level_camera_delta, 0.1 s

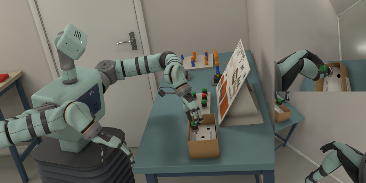R -183 604 886, 0 100 0, 93 0 -37, 81, tips 13 -10 103, 18 89 104, 4 90 105. L 91 675 1168, 0 100 0, -51 0 86, 16, tips 13 -25 104, 18 -53 105, 3 -53 105. Base. Camera 823, -8 39 92, 98 19 0

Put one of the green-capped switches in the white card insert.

R500500500t500500500i500500500m500500500 L500526500498499499485t501492498i499506498m500502499 B500500500
